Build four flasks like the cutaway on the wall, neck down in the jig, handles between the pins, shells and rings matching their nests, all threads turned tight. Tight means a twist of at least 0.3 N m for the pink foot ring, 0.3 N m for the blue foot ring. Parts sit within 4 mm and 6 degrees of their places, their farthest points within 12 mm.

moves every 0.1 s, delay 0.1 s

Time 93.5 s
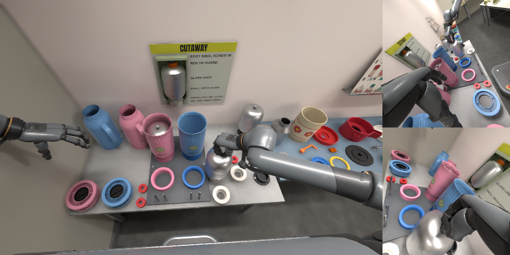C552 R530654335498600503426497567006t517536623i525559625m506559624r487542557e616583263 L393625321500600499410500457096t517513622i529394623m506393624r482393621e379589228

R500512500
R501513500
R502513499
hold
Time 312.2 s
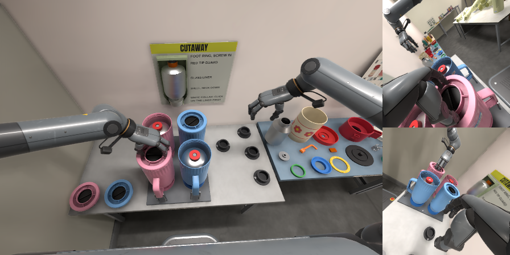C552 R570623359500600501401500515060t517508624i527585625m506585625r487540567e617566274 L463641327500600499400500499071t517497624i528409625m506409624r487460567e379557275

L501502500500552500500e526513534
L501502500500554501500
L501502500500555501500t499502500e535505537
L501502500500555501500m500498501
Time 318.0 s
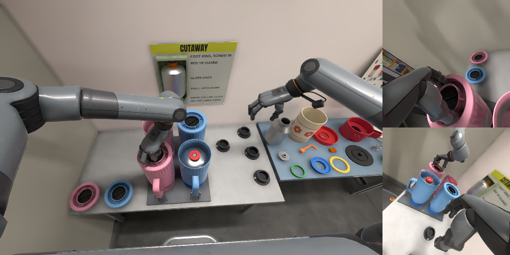C552 R570623359500600501401500515060t517508624i527585625m506585625r487540567e617566274 L462643327500600498560502580068t517495624i527410625m506411625r487460567e414556306

L499504500501500500500t491515496
L498502500500500499500m500486499
L499499500500501499500t494515496i500498500
L500489500501501500500t496515496m500486499
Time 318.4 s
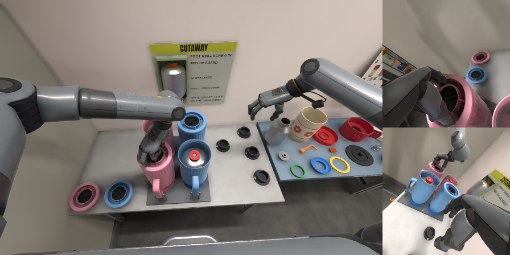C552 R570623359500600501401500515060t517508624i527585625m506585625r487540567e617566273 L462643327500600498557502582069t513495623i527410625m506409625r487460567e413556306

L500479500t497515496i500497500
L500481499t500514497
L500492499t504500501i500500499m500503501
Lt506494503i500501500m500510501
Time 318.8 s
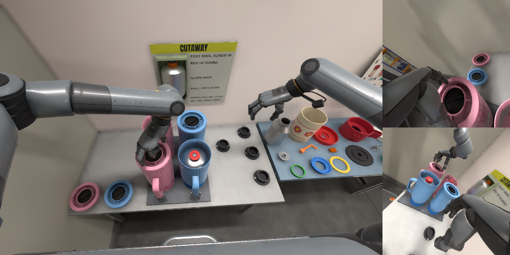C552 R570623359500600501401500515060t517508624i527585625m506585625r487540567e617566273 L462637327500600499558501582091t510510620i528408625m506396624r487460567e411553305

Lt505492503m500511501
R499501501 Lt504491502m500508500
hold
L500500499500499500500t501497501i500501500m500501500
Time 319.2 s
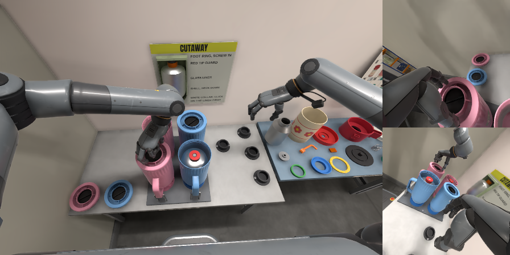C552 R570623359500600501401500515060t517508624i527585625m506585625r487540567e617566273 L462637327500600499558501582076t516501623i528409625m506408625r487460567e411553305

R501499499 L500499500500482500500t500494500i499507500m500506500e496500498
L500498500500460500500t500489500i499511500m500511500
L500499500500449499500t500488500i499510500m500512500e480499489
L499499500500447499500t500498500i500501500m500501500
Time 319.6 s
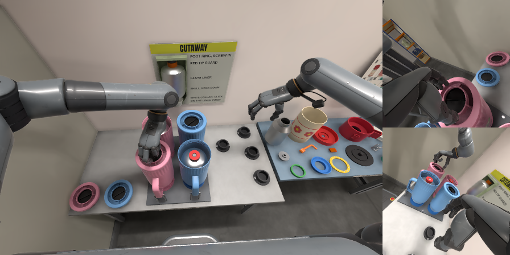C552 R570623359500600501401499515060t517508624i527585625m506585625r487540567e617566273 L462636327499600499523501597059t517492624i527417625m506416625r487460567e408553304

L499498500500446499500t500492500i500504500m500504500r500500498
L499498500500446500500t500498500i500502500m500502500r500501500e469495477
R500500499 L500498499500446500500t500496500r500500499
L500497499500447499500t500501500r500500501e468489471
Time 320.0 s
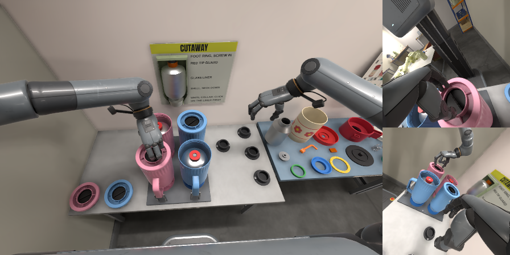C552 R570623359500600501401500515060t517508624i527585625m506585625r487540567e617566273 L462636327499600499446500584049t517486624i526421625m506420625r487460566e397552296

L500493501500461499500t499500500
L500488504501479501500t499500500
L500481507501486502500t500499500
L500476510502485503500
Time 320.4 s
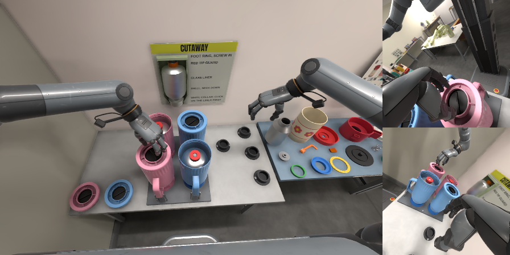C552 R570623359500600501401500515060t517508624i527585625m506585625r487540567e618566273 L462632328498600499412498548049t516486624i526421625m506421625r487460567e388547287

L499472511502484503500t501500500e495480491
L499469510502483503500
L498468510503482503500
L498469511503483503500
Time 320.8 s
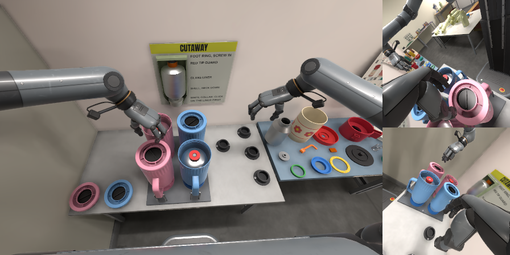C552 R570623359500600501401500515060t517508624i527585625m506585625r487540567e617566273 L462619333493600501403493525048t517486624i526421625m506421625r487460567e385539283

L496474511502485502500
L494481510502488501500
L490492508502490501500
L485503506502490501500
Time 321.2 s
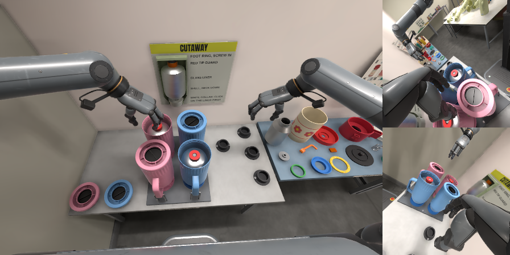C552 R570623359500600501401500515060t517508624i527585625m506585625r487540567e617566273 L459609337489599503401489503048t517486624i526421625m506421625r487460567e383534278

L480516503502487501500
L477524502502485501500
L476528501503483501500e494501488
L475529502504482502500e492502485
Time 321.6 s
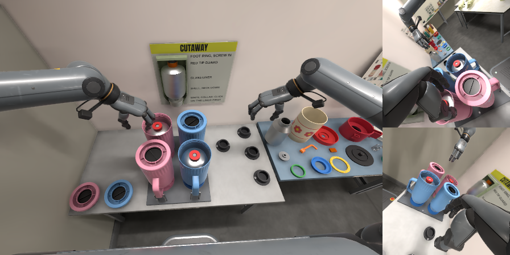C552 R570623359500600501401500515060t517508624i527585625m506585625r487540567e617566273 L451617339487599503402487483048t517486624i526421625m506421625r487460567e380534273

L474529502504482501500e493506487
L473531501503482500500
L472532501504482500500
L472533501504482500500
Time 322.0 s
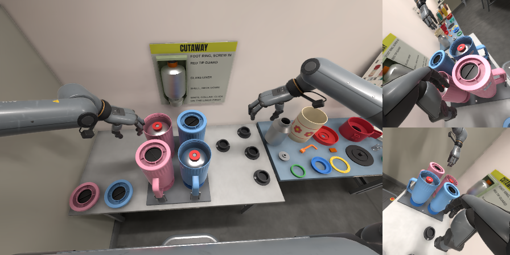C552 R570623359500600501401500515060t517508624i527585625m506585625r487540567e617566273 L439630340484599504411488456048t517486624i526421625m506421625r487460567e377536268

L471533501503482499500
L471534502503482499500
L470534502504482499500
L469535502504482499500
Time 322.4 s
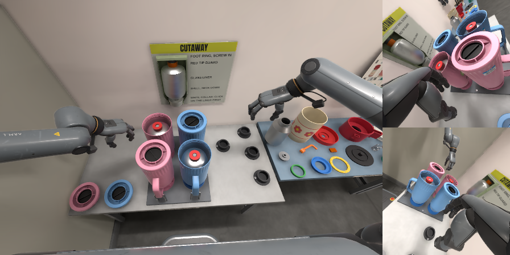C552 R570623359500600501401500515060t517508624i527585625m506585625r487540567e617566273 L427645341484599504426491433048t517486624i526421625m506421625r487460567e374543263

L468536502503482498500
L467537502503482498500
L466537502503482498500
L466538502503482498500
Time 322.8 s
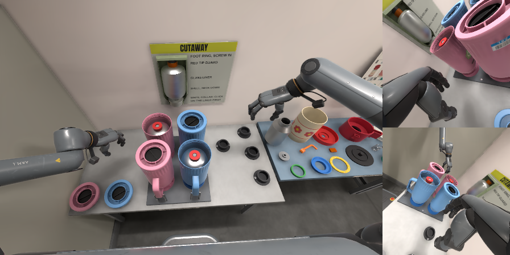C552 R570623359500600501401500515060t517508624i527585625m506585625r487540567e617566273 L413660342486599504447496415048t517486624i526421625m506421625r487460567e373555259

L466539502503482498500
L465539501502482497500
L464539501502482497500
L463540502502482497500
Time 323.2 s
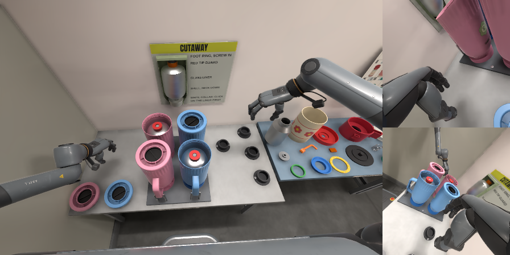C552 R570623359500600501401500515060t517508624i527585625m506585625r487540567e617566273 L399677342489599503471500404048t517486624i526421625m506421625r487460567e374572253

L463540502501483497500
L464539501501483497500
L465537497501484497500
L466534491501485497500
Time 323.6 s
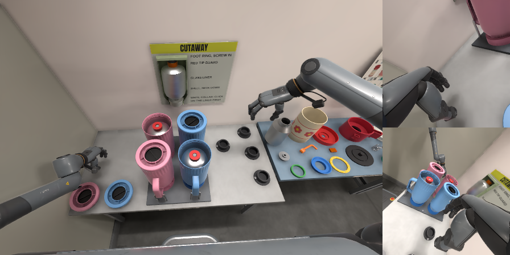C552 R570623359500600501401500515060t517508624i527585625m506585625r487540567e617566273 L383695343494600502497501400048t517486624i526421625m506421625r487460567e380589250

L469522478500485498500
L474511463500485498500
L478503458500486497500
L481501459500488497500
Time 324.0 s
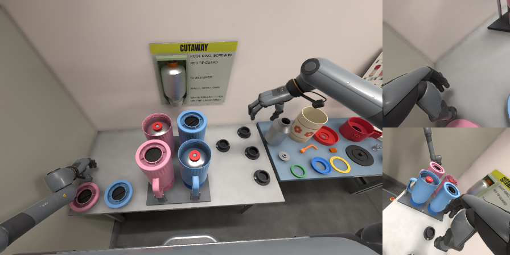C552 R570623359500600501401500515060t517508624i527585625m506585625r487540567e617566273 L371703331498600500519501402048t517486624i526421625m506421625r487460567e385597242

L485499469499491498500
L491500479499494498500
L496500490500497499500
hold
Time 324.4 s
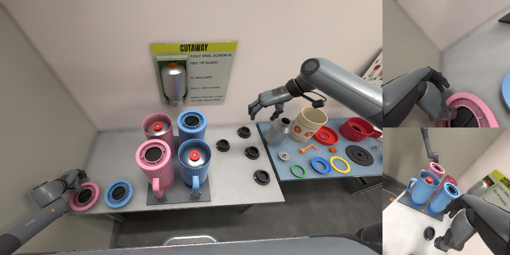C552 R570623359500600501401500515060t517508624i527585625m506585625r487540567e617566273 L365703319501600499531499405048t517486624i526421625m506421625r487460567e384597231

L500500500
hold
hold
L500510500
L499519500
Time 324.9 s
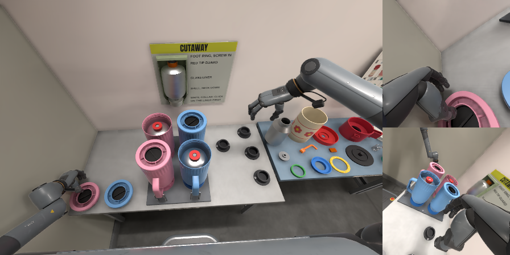C552 R570623359500600501401500515060t517508624i527585625m506585625r487540567e617566273 L365703319501600500531499405048t517486624i526421625m506421625r487460567e384597230

L500520500
L500516500500499500500
L500509499
hold
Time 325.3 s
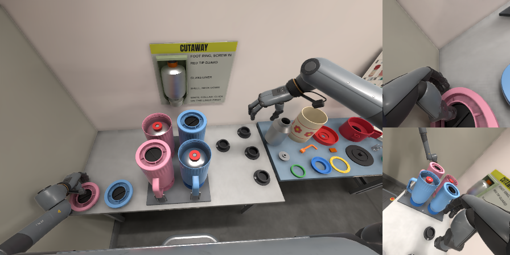C552 R570623359500600501401500515060t517508624i527585625m506585625r487540567e617566273 L365711319501600500531499405048t517486624i526421625m506421625r487460567e389603233

L500500500
hold
hold
hold
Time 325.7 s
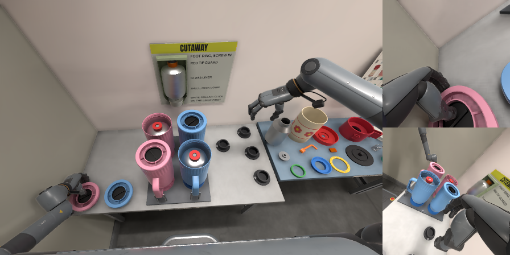C552 R570623359500600501401500515060t517508624i527585625m506585625r487540567e617566273 L364711319501600500532499405048t517486624i526421625m506421625r487460567e390604233

Lt500497500i500503500m500503500
Lt500495500i499505500m500505500
Li499505500m500505500
Lt500495500i499506500m500505500
Lt500496500i499506500m500505500
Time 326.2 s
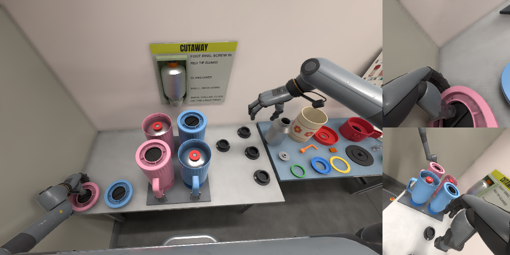C552 R570623359500600501401500515060t517508624i527585625m506585625r487540567e617566273 L365711319501600500532499405040t517482624i526426625m506426625r487460567e390604233

Lt500496500i499506500m500505500
Lt500496500i499506500m500505500
Lt500501500i500501500m500506500
Lt500496499i500503499m500502499
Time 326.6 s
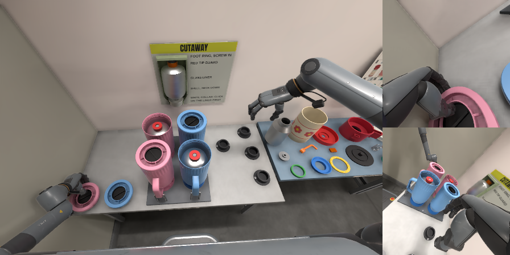C552 R570623359500600501401500515060t517508624i527585625m506585625r487540567e617566273 L365711319501600500532499405032t517479624i526431625m506431625r487460567e390604233

Lt501487497i499507498m500504498r500500498
Lt502478495i499510498m500507497r500500497
Lt502477494i499511497m500509496
L500498500i499512497m500510497r500500497
L500492500r500500497
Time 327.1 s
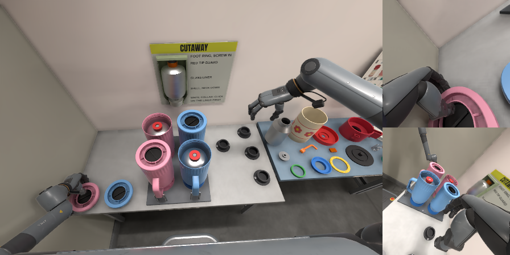C552 R570623359500600501401500515060t517508624i527585625m506585625r487540567e617566273 L365711319501600500532499405029t517478623i525432625m506431624r487460564e390604233

L500486501
L500482505r500500497
L501478510499499498500e482478505
L502470517499498497500e477470512
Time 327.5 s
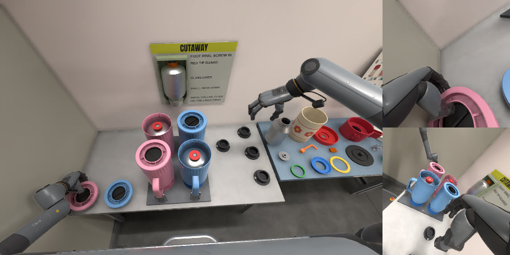C552 R570623359500600501401500515060t517508624i527585625m506585625r487540567e617566273 L365706319501600500532499405029t517478623i525432625m506432625r487460561e387600232

L504464521499497496500r500499497
L510460524499497496500
L514458525498497496500
L519459525498496496500
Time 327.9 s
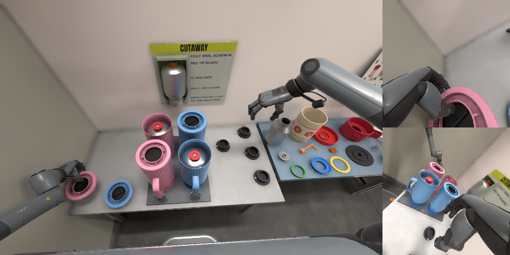C552 R570623359500600501401500515060t517508624i527585625m506585625r487540567e617566273 L367692328506600498535496406029t517478623i525432625m506432625r487459558e378586237

L523461524498496496500r500499499
L528464524498496495500
L531466524498496495500
L534468523497495496500
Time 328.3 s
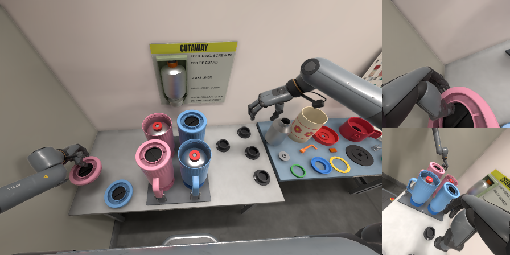C552 R570623359500600501401500515060t517508624i527585625m506585625r487540567e617566273 L377675338512599496540491409029t517478623i525432625m506432625r487458557e373575243

L536469522497495496500e500492517
L536470522498495496500e501494517
L536470522498494496500
L537470521497493496500
